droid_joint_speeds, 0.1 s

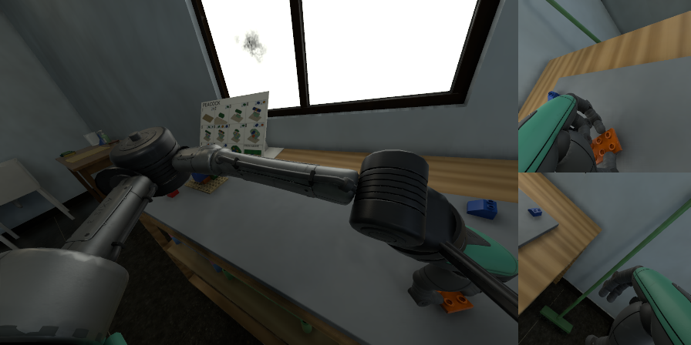R joints 147 104 -76 120 99 -99 13, 404 -425 220, 0 0 -100, 100 8 0, 54, tips 15 12 124, 24 81 126, 7 81 125, -10 40 66, -21 39 59. L joints 126 36 -96 126 73 -58 47, 456 -45 30, 0 1 -100, -64 77 1, 17, tips 17 -22 109, 17 -63 109, 6 -45 63, -10 -43 56, -22 -41 51. Torso joints 69. Base. Head 35 12. Camera 255 53 343, 66 56 -50, 53 -82 -22

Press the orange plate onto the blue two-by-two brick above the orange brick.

[-0.01, 0.00, -0.02, 0.00, -0.01, 0.02, -0.01, 0.43, 0.000, 0.000, 0.000, 0.000, 0.000, 0.000, 0.000, 0.000, 0.000, 0.000, 0.000, 0.000, 0.000, 0.000, 0.000, 0.22, 0.56, 0.04, 0.32, 0.05, -0.33, 0.43, 0.99, 0.000, 0.000, 0.000, 0.000, 0.000, 0.000, 0.000, 0.000, 0.000, 0.000, 0.000, 0.000, 0.000, 0.000, 0.000, 0.003, 0.000, 0.000, 0.00, 0.00, 0.00]
